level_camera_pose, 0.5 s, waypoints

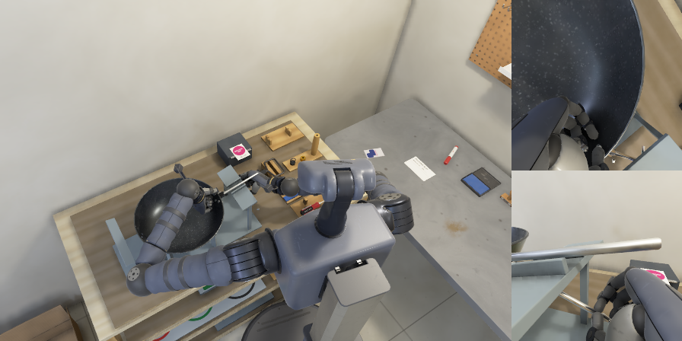R -35 1375 993, -68 73 -9, -46 -32 83, 0, tips 18 40 105, 19 55 107, 7 45 63, -11 43 56, -22 42 51. L -127 1301 910, 68 49 54, 52 -85 11, 4, tips 17 -33 107, 18 -61 108, 7 -43 74, -10 -40 66, -21 -39 60. Base. Camera 1478, 1 78 62, 100 -2 0
R491844498432573491454468583000t500500500i500500500m500500500r500500500l500500500 L468825477568549554552415511004t500500500i500500500m500500500r500500500l500500500 B500500500

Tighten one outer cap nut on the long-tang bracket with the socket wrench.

R491843499418550528485434573000t504525482i508470468r501499500 L468825477569549553526415545004
